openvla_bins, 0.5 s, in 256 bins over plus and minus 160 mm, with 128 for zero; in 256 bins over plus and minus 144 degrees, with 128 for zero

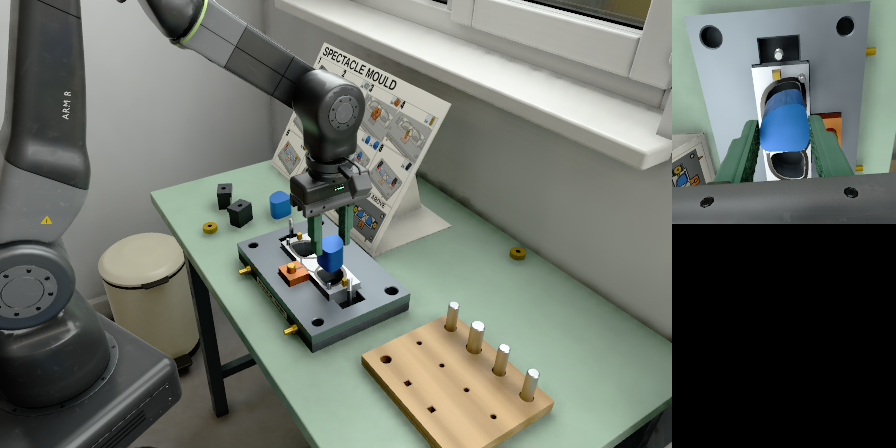R -9 27 869, 0 83 55, -84 30 -45, 40. Camera 611, 0 -83 -56

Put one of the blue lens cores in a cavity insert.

128 137 135 128 128 128 70
